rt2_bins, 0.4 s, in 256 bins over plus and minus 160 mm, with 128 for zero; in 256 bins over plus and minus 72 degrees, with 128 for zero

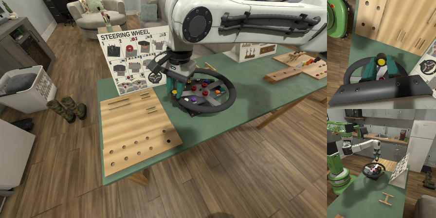R 776 10 163, 0 0 -100, 86 50 0, 30. Base. Camera 512 166 437, 58 -24 -78, -39 -92 0

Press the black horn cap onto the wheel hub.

0 143 56 134 128 128 128 200 128 128 128
